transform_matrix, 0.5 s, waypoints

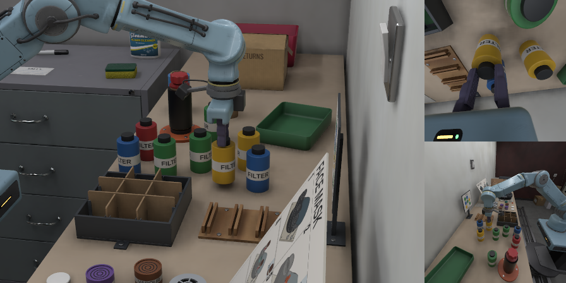R 677 181 115, 1 0 -100, 1 100 0, 26. Camera 864 -1003 643, -16 90 -41, 99 17 -1
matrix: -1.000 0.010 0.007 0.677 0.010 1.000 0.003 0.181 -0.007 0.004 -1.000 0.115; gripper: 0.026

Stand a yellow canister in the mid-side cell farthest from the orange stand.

matrix: -1.000 0.010 0.008 0.631 0.010 1.000 0.003 0.116 -0.008 0.003 -1.000 0.178; gripper: 0.000
